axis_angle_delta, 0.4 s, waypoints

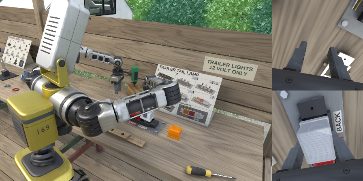R 493 -117 897, 5 7 -100, -98 -20 -6, 49. L 534 183 917, 0 0 -100, -91 -42 0, 40. Base. Camera -264 -707 1514, 66 60 -44, 68 -73 3

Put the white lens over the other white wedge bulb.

right position: -0.1 0.0 -0.1; rotation: 0.25 -0.97 -0.02 0.5; gripper: 3.9
left position: 0.0 0.0 0.0
base: 0.0 0.0 0.0
